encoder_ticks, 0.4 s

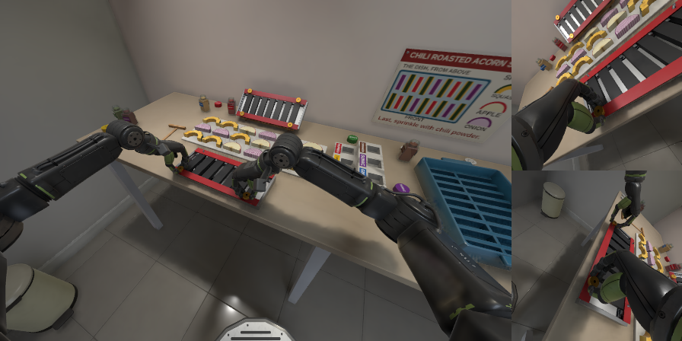R joints 62 21 -62 99 63 -73 3, 472 30 53, -1 -1 -100, 45 89 -1, 18, tips 15 30 124, 24 62 125, 6 63 125, -10 43 56, -22 41 51. L joints 72 52 -71 83 77 -57 2, 596 276 50, -1 1 -100, -89 45 1, 18, tips 15 -30 124, 23 -62 125, 6 -63 125, -10 -43 56, -22 -42 51. Torso joints 419. Base. Head 0 44. Camera 106 2 512, 72 0 -70, 0 -100 0
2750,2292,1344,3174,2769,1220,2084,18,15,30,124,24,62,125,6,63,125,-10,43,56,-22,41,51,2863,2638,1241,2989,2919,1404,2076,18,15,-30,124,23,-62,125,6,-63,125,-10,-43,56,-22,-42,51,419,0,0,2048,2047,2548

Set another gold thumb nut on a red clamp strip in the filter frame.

2739,2290,1338,3220,2663,1190,2255,3,16,44,120,23,55,123,6,57,123,-11,43,56,-21,42,52,2856,2626,1264,2935,3026,1391,1871,3,17,-43,121,23,-55,123,6,-57,123,-11,-42,56,-21,-42,51,419,0,0,2048,2048,2548
